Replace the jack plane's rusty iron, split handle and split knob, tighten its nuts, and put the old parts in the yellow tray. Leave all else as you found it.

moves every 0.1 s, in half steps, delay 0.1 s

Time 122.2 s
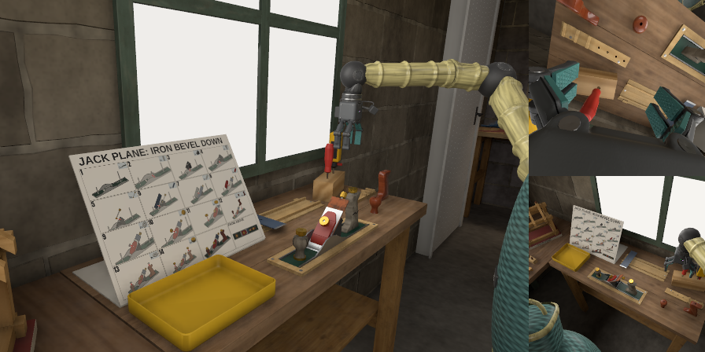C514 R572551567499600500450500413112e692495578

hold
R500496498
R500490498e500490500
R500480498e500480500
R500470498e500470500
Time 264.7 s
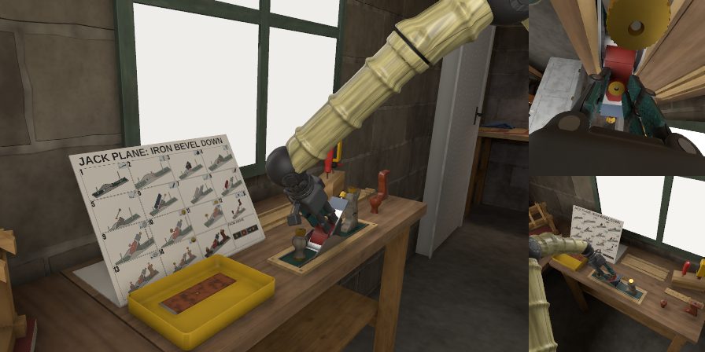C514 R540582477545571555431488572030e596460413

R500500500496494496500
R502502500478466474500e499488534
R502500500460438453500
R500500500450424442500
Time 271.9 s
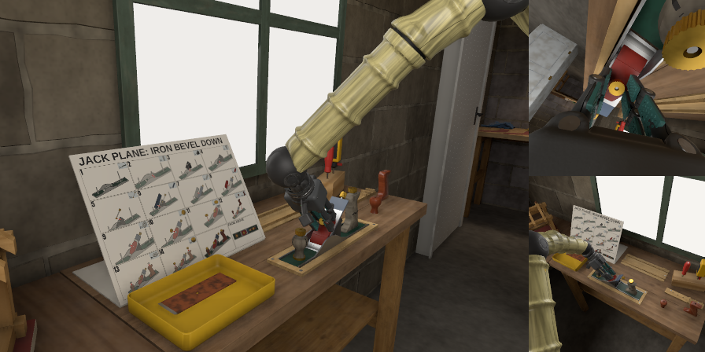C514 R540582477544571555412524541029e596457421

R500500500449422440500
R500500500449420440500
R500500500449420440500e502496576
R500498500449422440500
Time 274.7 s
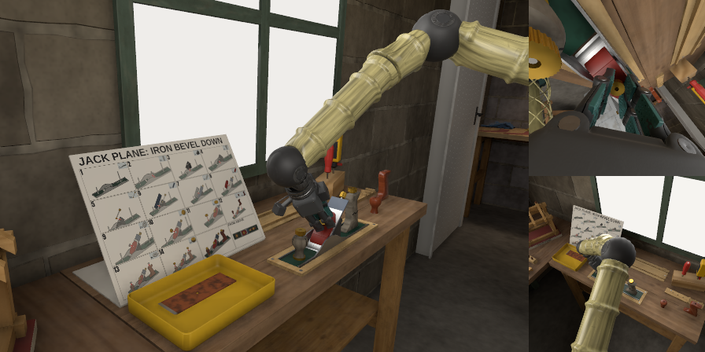C514 R540583477544571555495441581019e602471489

R500500498548574556500
R500500500550576558500
R500500500550576558500
R500500500550576558500e493480461
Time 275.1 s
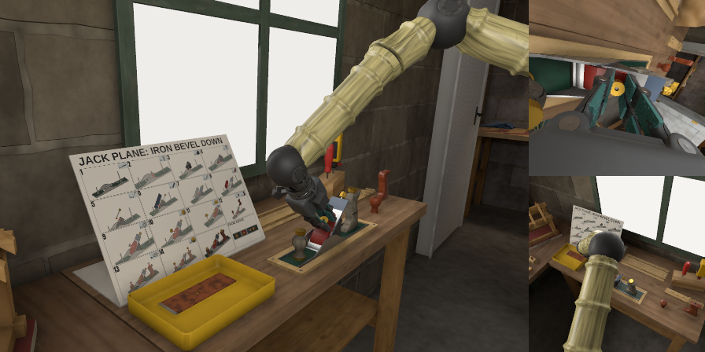C514 R540583477544571554558431543019e601465480

R500500500550576558500
R500500500550576558500
R500500500550576558500e493484457
R500500498550576558500
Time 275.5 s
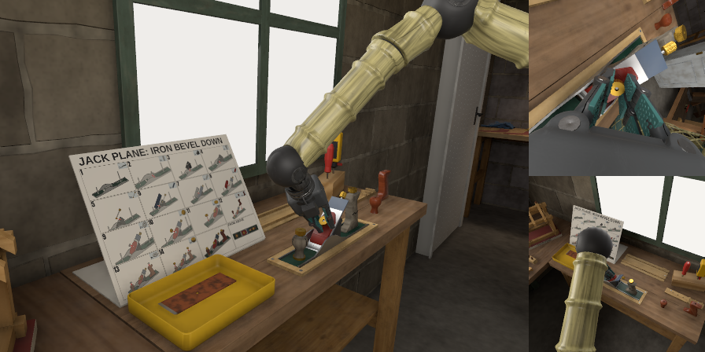C514 R540583477544571555590468469019e599459469

R500500500550576558500
R500500500550578558500
R500500500551580560500e494488445
R500500500553580560500
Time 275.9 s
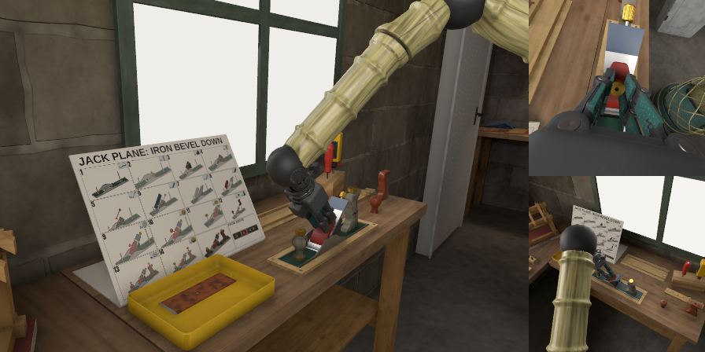C514 R540583477544571554564517425019e598456460

R500500500551580560500
R500500500553580560500e493494433
R500500500553582562500
R500500500540562547500
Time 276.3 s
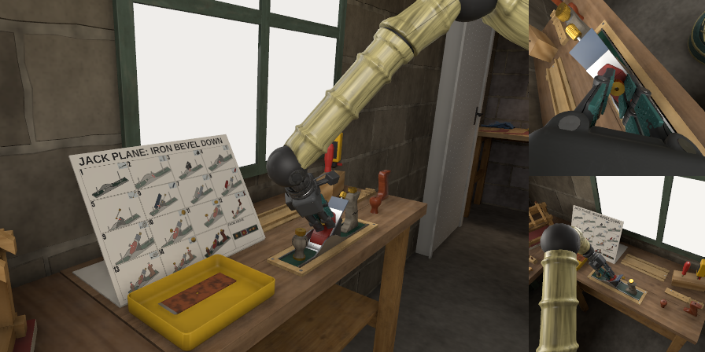C514 R540583477544571554495562422019e597454447

R500500500520528522500
R500500500506508504500
hold
hold
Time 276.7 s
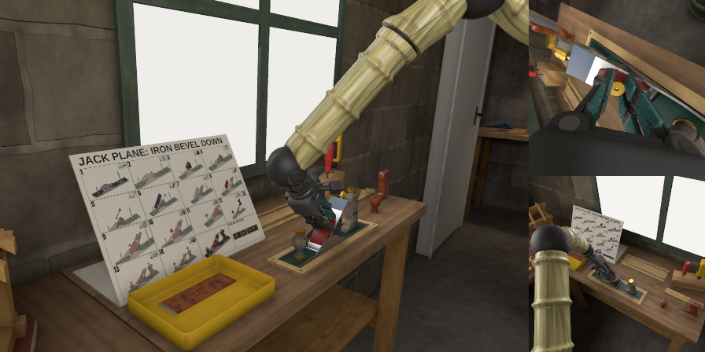C514 R540583477544571555470569434019e597454440

R500500500515522515500
R500500500535556541500
R500500500537556541500
R500500500520528522500
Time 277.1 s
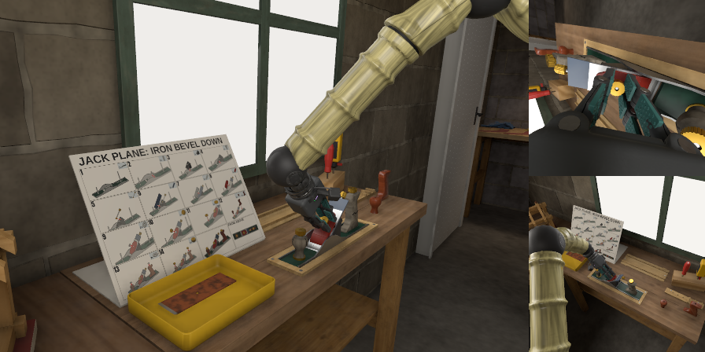C514 R540583477544571554444569455019e597454435

Re500500496
hold
hold
R500500500504506504500
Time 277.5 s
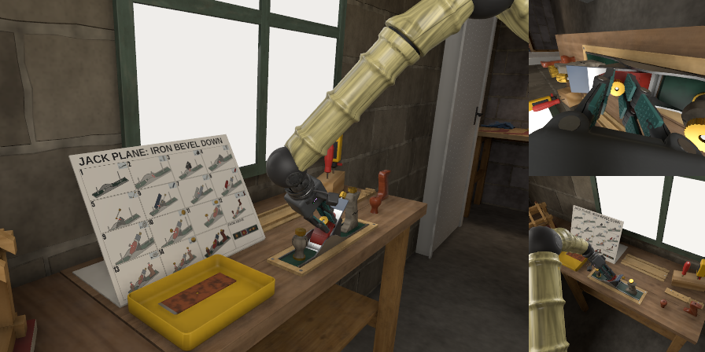C514 R540583477545571555438569462019e596455432

R500500500522534526500
R502500500540564549500
R500500500550576558500
R500500500552578558500
